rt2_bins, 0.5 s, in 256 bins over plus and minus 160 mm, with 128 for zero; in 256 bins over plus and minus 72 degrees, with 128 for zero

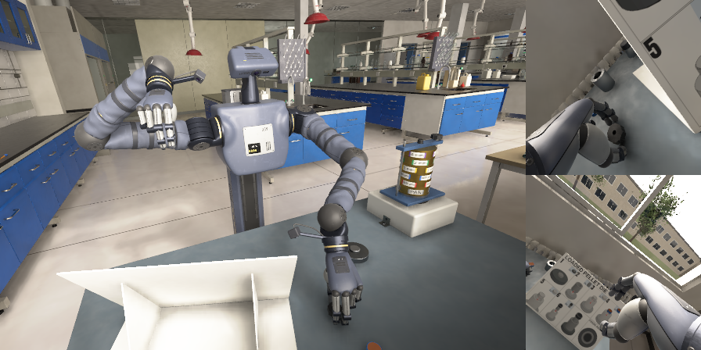R 420 -344 426, 26 -6 -96, 94 -20 26, 46, tips 15 16 125, 24 78 126, 6 78 125, -10 40 66, -22 39 60. L 679 -47 19, 3 -1 -100, -94 35 -4, 46, tips 15 -16 125, 24 -77 125, 6 -77 125, -10 -40 66, -22 -40 59. Base. Camera 1054 -368 574, -86 34 -38, 39 92 -5

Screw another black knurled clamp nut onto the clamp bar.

0 128 128 128 128 128 128 132 128 128 128 128 128 128 128 128 128 128 128 128 128 128 128 128 128 128 128 128 128 184 128 123 128 128 134 129 128 133 128 128 128 128 128 128 128 128 128 128
